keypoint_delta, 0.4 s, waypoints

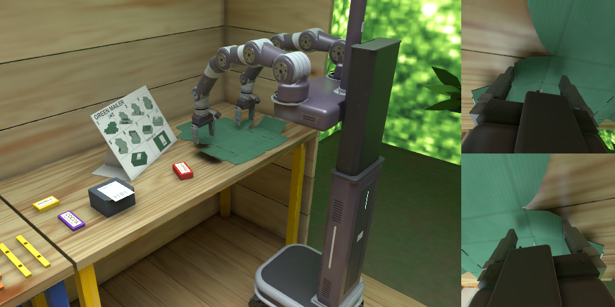R 78 787 1969, -5 100 -6, 68 8 73, 94. L -120 786 1756, 5 100 6, 67 -8 74, 94. Base. Camera 826, 0 45 90, 100 -1 0

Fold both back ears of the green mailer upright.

R470460461500499498500501498 L529460540502499500502501500 B500500500
